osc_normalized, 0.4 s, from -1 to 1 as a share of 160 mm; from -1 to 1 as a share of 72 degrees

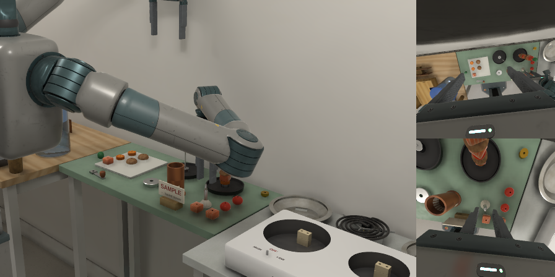R 522 -292 102, 0 0 -100, 0 -100 0, 40. L 723 67 499, 0 0 -100, 0 -100 0, 128. Camera -659 -1256 746, 73 60 -32, 64 -77 2

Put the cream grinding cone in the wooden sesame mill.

[0.000, 0.005, -0.191, 0.000, 0.000, 0.000, 0.38, 0.000, -0.001, 0.000, 0.000, 0.000, 0.000, -1.00]
